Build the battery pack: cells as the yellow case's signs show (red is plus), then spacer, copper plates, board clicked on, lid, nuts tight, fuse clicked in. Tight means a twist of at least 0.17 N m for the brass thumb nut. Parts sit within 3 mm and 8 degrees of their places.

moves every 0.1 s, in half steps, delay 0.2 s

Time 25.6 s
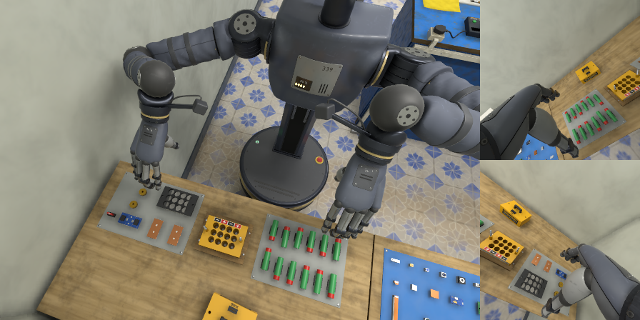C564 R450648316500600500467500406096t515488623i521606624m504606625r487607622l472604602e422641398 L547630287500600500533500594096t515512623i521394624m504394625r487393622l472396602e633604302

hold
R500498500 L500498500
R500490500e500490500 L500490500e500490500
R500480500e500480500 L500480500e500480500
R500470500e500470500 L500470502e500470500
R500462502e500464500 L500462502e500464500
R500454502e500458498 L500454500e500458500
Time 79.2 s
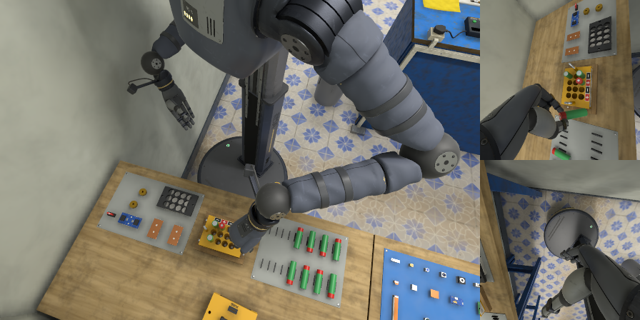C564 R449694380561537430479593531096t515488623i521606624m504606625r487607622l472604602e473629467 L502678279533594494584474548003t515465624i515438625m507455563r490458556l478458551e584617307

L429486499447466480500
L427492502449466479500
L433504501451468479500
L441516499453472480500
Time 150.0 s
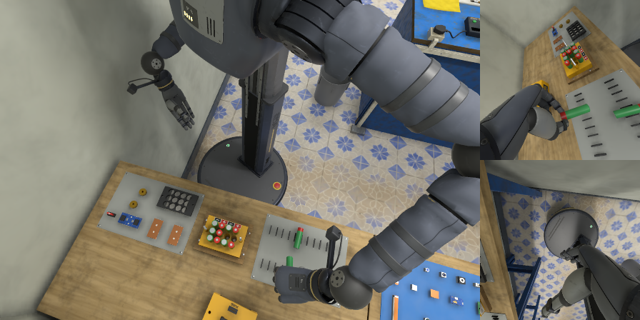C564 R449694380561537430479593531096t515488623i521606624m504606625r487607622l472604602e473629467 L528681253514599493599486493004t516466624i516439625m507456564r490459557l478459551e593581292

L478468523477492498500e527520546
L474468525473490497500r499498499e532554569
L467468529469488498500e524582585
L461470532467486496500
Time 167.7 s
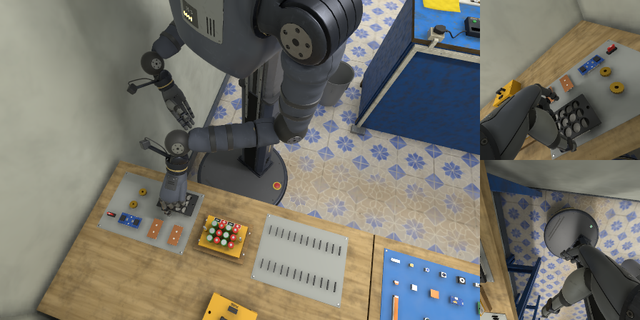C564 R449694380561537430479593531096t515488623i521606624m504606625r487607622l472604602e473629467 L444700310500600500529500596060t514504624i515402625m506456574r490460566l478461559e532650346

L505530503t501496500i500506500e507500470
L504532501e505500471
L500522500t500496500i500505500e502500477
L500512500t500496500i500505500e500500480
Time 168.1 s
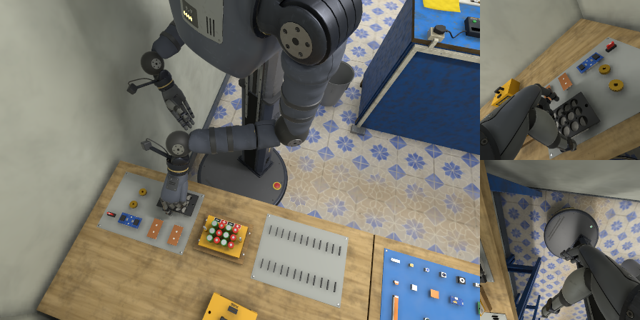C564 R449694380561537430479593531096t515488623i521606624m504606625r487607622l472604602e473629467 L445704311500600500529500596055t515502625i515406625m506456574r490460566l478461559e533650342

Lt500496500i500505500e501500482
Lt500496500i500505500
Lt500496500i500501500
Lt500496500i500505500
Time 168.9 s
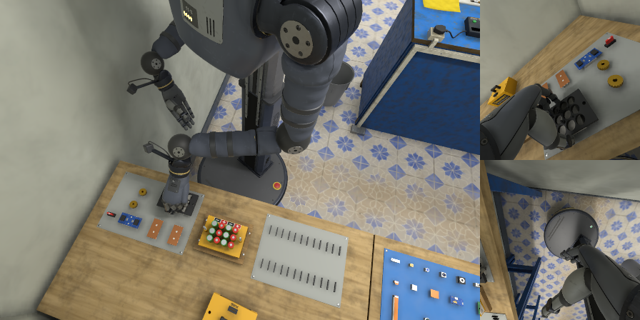C564 R449694380561537430479593531096t515488623i521606624m504606625r487607622l472604602e473629467 L445704311500600500529500596045t515496625i515414625m506456572r490460564l479460558e533650339

L511444492m500500497r500500497l500500498e511498461
L528434478m500500497r500500497l500500498e527494460
L550428462m500500497r500500497l500500498e545492479
L572436450e562488482
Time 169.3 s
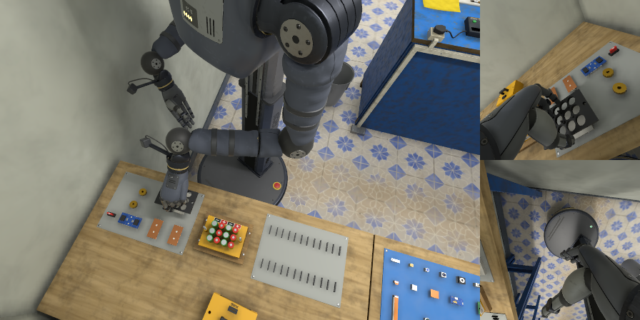C564 R448694380561537430479593531096t515488623i521606624m504606625r487607622l472604602e473629467 L448693309500600500529500596045t515496625i515414625m506456568r490460561l479460555e536649333

L582450441m500500497r500499497l500499498
L588464436
L587474434
L589484434m500499498r500499499l500499498e590456460
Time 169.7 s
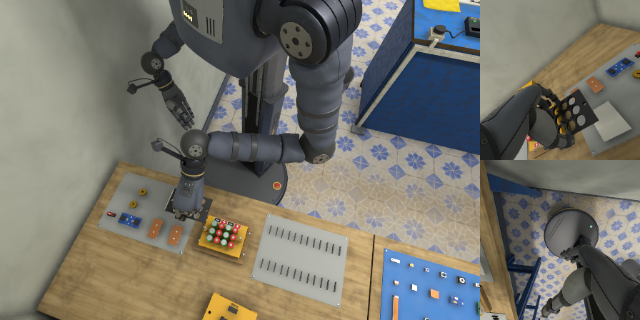C564 R449694380561537430479593531096t515488623i521606624m504606625r487607622l472604602e473629467 L464682297500600500529500596045t515496625i515414625m506456565r490459557l478459552e552645328

L586494437
L570508450
L549518466r499499499
L525516481
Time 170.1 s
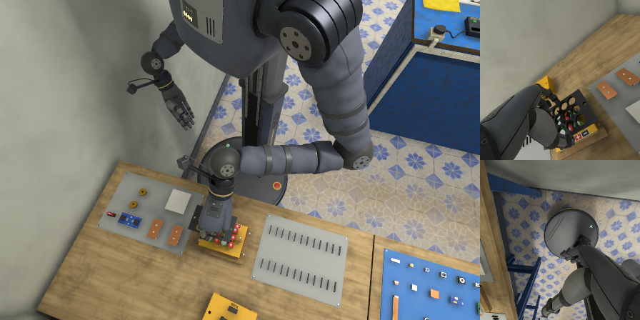C564 R449694380561537430479593531096t515488623i521606624m504606625r487607622l472604602e472629467 L481680284500600500529500596046t515496625i515414625m506455563r490458556l478458551e569636321

L507510495
L500506500
hold
hold
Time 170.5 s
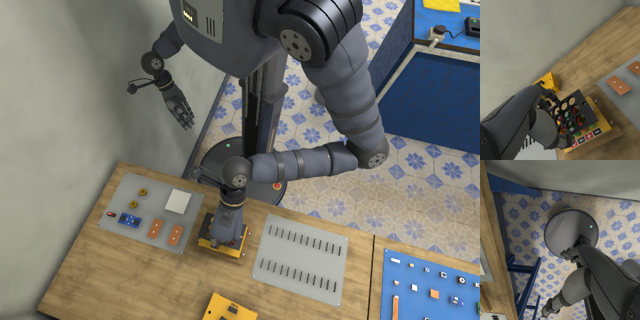C564 R449694380561537430479593531096t515488623i521606624m504606625r487607622l472604602e473629467 L485683282500600500529500596046t515496625i515414625m506455563r490458556l478458551e572634320

hold
L498502498
L496508499498498500500
L496514499
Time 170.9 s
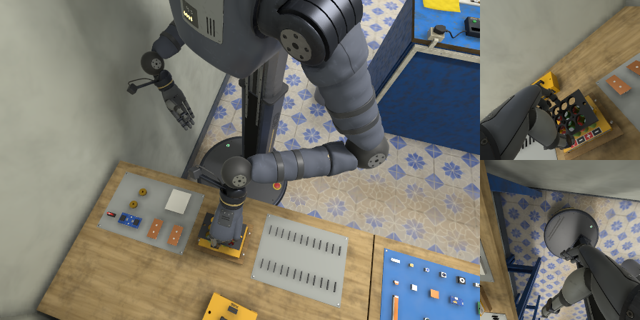C564 R449694380561537430479593531096t515488623i521606624m504606625r487607622l472604602e473629467 L484683282500600500529500596046t515496625i515414625m506455563r490458556l478458551e572634320

L498520500
L500528500
L500532500
L502530500
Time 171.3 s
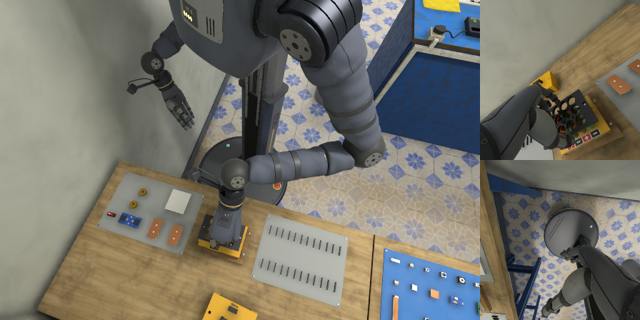C564 R449694380561537430479593531096t515488623i521606624m504606625r487607622l472604602e473629467 L484687281500600499528501596046t515496625i515414625m506455563r490458556l478458551e571635322

L500524502
L500518502
L500514500e499500494
Lt502478499i501521498r500499500e498500492
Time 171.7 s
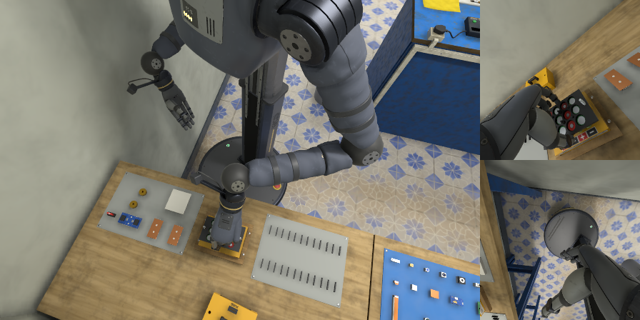C564 R449694380561537430479593531096t515488623i521606624m504606625r487607622l472604602e473629467 L484693281500600499528501596046t515496625i515414625m506455563r490458556l478458551e570636323

hold
hold
hold
Lt502479499i501518499
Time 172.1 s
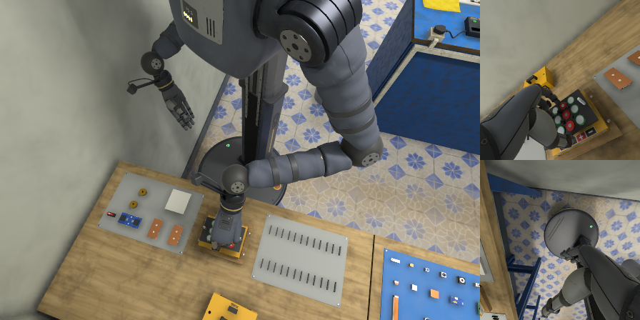C564 R449694380561537430479593531096t515488623i521606624m504606625r487607622l472604602e473629467 L484694281500600499528501596046t515496625i515414625m506455563r490457556l478458551e570636322

L500500500t502487501i501509501m500500502
Lt501500502i501498502m500501505r500502502l500501501
Lt501509500i501485499m500501508r500501503
Lt500515498i500482497m500501508r500502508l501503505
Lt499514497i500486497m500500506l501502508
hold
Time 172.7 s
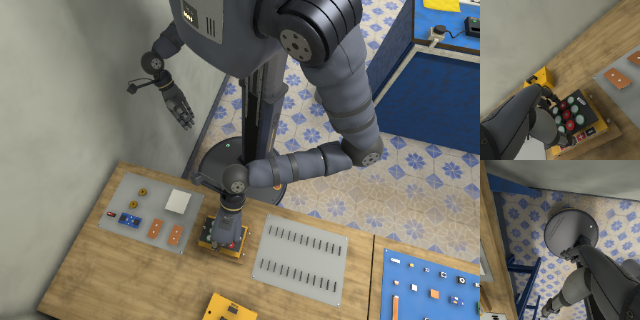C564 R449694380561537430479593531096t515488623i521606624m504606625r487607622l472604602e473629467 L484694281500600499528501596060t516504625i515400625m506456571r490459560l478460553e570636322

Lr500500502
Lr500500502
hold
hold
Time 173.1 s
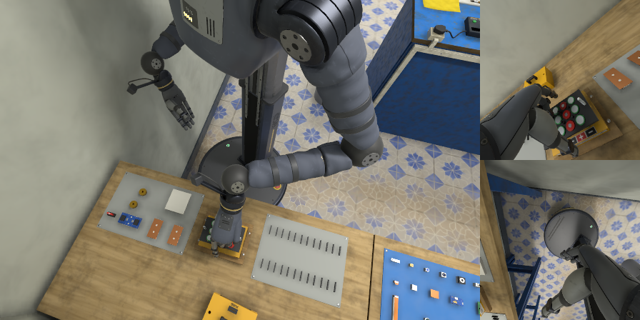C564 R449694380561537430479593531096t515488623i521606624m504606625r487607622l472604602e473629467 L484694281500600499528501596072t515512623i515394624m506456574r490460566l478461559e570636322

hold
L500476500t500487502i500514502
L496454501502502500500t500484500i500518498
L472452501500516498500t500485497i500515495
L443466501500530500500t500489491i500513484
L424482498500544500500t501488484i501511486
